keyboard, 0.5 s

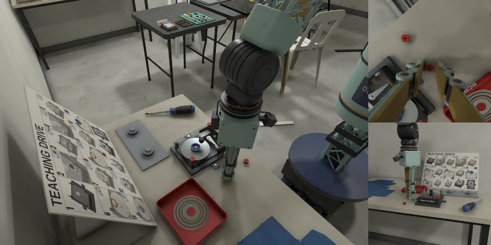R 118 549 384, 0 100 0, -22 0 -98, 28. Base. Camera 1360, -2 68 73, 100 3 0

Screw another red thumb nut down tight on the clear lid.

> f4 x20
